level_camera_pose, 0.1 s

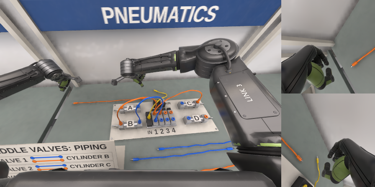R 11 426 441, 51 86 3, -21 10 97, 6, tips 17 31 105, 18 59 106, 6 44 73, -10 40 65, -21 39 59. L -466 426 398, -46 87 -17, 11 -13 -98, 1, tips 18 -34 105, 19 -56 105, 6 -44 73, -10 -40 65, -21 -39 59. Base. Head 0 50. Camera 1442, 0 77 64, 100 0 0
R503606360551586503479510597006t500500500i500500500m500500500r500500500l500500500 L383606349454587483511487402001t500500500i500500500m500500500r500500500l500500500 B500500500 E500500

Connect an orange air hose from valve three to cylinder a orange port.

R503620360555584503480510597008t500498501i499504501m500500501r500500501l501500500 L383620349451585481515487402008t500503502i499494502m499500501r500500502l500500501
